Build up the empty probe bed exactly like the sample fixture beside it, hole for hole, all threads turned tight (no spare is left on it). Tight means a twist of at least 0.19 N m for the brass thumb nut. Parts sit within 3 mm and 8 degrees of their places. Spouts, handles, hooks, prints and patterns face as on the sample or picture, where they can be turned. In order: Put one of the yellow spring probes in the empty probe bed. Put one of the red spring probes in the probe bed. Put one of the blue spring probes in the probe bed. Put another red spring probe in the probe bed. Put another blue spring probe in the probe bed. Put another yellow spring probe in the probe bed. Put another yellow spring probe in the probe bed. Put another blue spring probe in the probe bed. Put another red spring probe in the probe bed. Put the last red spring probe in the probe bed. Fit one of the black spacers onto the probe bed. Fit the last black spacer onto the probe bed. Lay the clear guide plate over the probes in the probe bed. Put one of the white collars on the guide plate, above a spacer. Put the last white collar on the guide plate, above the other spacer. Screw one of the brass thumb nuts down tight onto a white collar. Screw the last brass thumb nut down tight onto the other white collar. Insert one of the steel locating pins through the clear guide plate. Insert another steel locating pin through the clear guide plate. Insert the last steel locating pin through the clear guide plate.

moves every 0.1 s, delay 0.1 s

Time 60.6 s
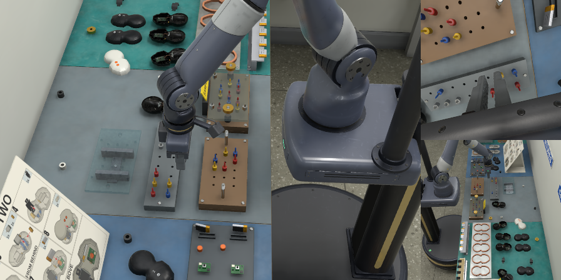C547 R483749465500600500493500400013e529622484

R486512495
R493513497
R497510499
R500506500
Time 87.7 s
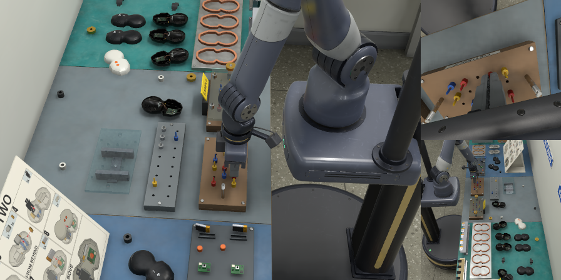C547 R513760467500600500493500400002e536620480

R500506501
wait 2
R500503501
R500501501500500500511
hold
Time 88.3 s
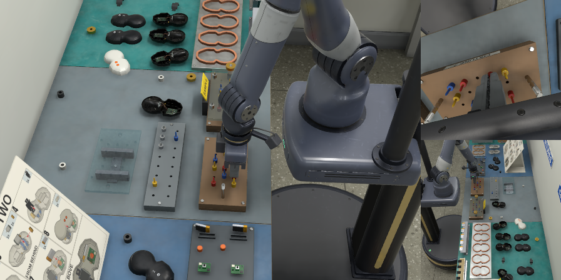C547 R513760467499600500493500400003e535620480

hold
hold
R501498501
R501491501
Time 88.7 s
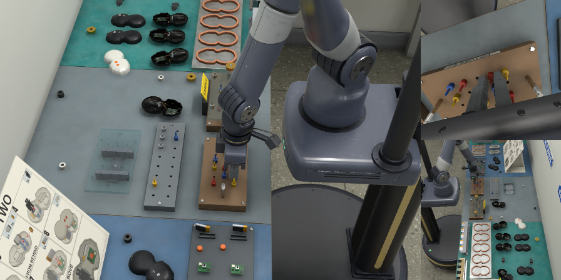C547 R513760467500600500493500400013e535621479

R500482500
R497473498
R491468495500501500500
R479473487
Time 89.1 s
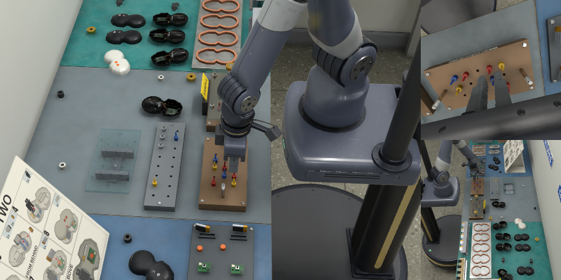C547 R513753467499600500493500400013e541616484

R467481478500502500514
R460491473500503499500
R458497472500503500500
R457500472500502500500
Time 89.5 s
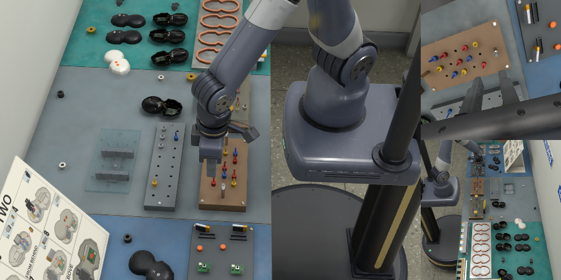C547 R498745457500600500490500401027e542616483

R458500473500502500500
R458499472500503500500
R459499472499503501500
R459500473499503501500
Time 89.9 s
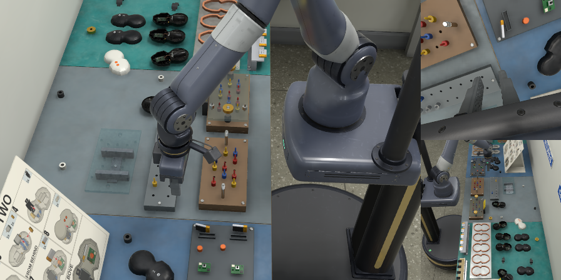C547 R479745444500600501486501401027e531624476

R459501473
R460504474500502500500
R464510476500503500500
R472518482
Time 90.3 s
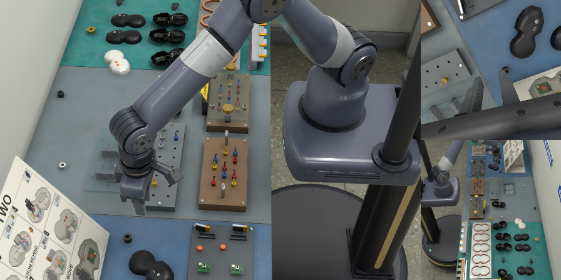C547 R461746433501600501482501402027e520635469

R481524488499501501500
R490526494
R496525497
R499520499
